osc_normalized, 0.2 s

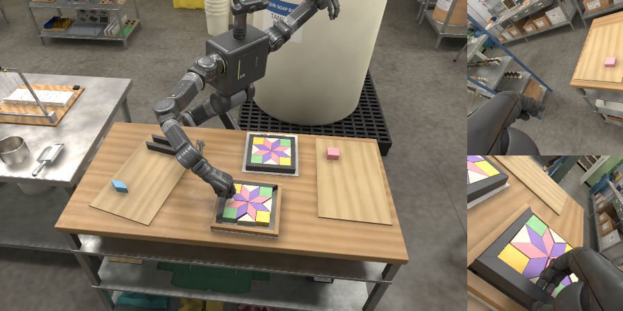R 527 -551 75, 5 0 -100, 77 64 4, 14, tips 15 33 124, 23 62 125, 6 61 126, -10 43 56, -22 42 51. L 265 288 452, 0 0 -100, -100 0 0, 96, tips 15 12 123, 21 -106 124, 4 -106 125, -13 -107 122, -28 -104 102. Base. Camera 1205 -1105 1100, -54 49 -69, 67 74 -1

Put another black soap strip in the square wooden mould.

[-0.001, 0.001, -0.010, -0.001, 0.021, 0.000, 0.99, 0.000, 0.000, 0.000, 0.000, 0.000, 0.000, 0.000, 0.000, 0.000, 0.000, 0.000, 0.000, 0.000, 0.000, 0.000, 0.000, 0.000, 0.000, 0.000, 0.000, 0.000, -1.00, 0.000, 0.000, 0.000, 0.000, 0.000, 0.000, 0.000, 0.000, 0.000, 0.000, 0.000, 0.000, 0.000, 0.000, 0.000, 0.000, 0.000, 0.000]
